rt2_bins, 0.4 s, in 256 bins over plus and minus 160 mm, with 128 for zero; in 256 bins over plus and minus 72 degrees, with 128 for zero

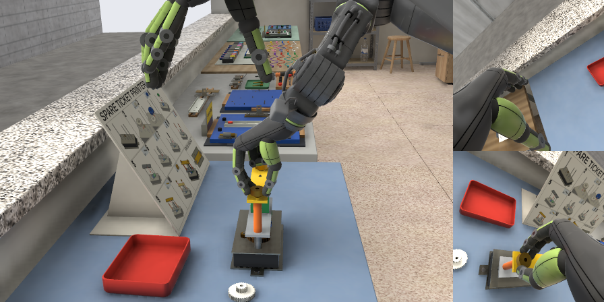R 504 -214 154, -1 0 -100, 88 -47 -1, 17, tips 15 29 124, 24 61 126, 6 59 125, -10 40 59, -21 40 53. L 551 66 410, 0 0 -100, -100 0 0, 96, tips 15 12 123, 21 -106 124, 4 -106 125, -13 -107 122, -28 -104 102. Base. Camera 503 619 513, 6 -94 -33, -100 -5 -3

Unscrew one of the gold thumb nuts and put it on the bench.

0 128 128 128 128 128 199 249 128 128 128 128 128 128 128 128 128 128 129 126 128 129 127 128 128 128 128 128 128 0 128 128 128 128 128 128 128 128 128 128 128 128 128 128 128 128 128 128
